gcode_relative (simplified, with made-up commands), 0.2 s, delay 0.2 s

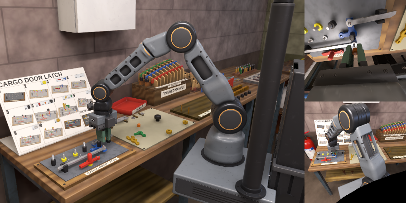R 488 144 75, 1 0 -100, -25 -97 0, 14. Base. Camera -83 941 562, 40 -86 -33, -90 -43 3

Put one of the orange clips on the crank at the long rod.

G91 G1 X0.4 Y0.3 Z-0.4 A0.0 B0.0 C0.0 S0.4
